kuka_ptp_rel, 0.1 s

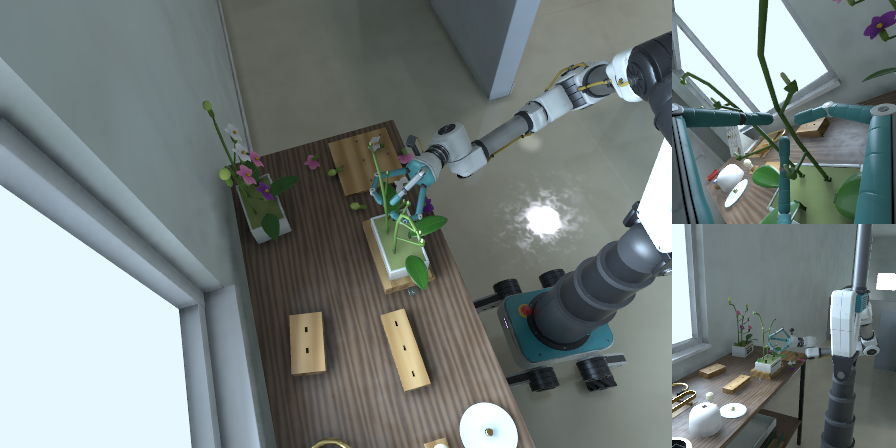R joints -18 39 -10 110 -19 25 -150, 535 -198 202, 77 63 12, 32 -21 -92, 32, tips 0 -22 167, 19 11 167, -19 12 168. Torso joints 402. Base. Camera 635 279 1079, 1 -48 -88, -98 18 -10

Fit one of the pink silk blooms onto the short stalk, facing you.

PTP_REL {A1 -1.41, A2 0.20, A3 1.06, A4 0.71, A5 0.08, A6 0.44, A7 0.00}
GRIP(30.8)
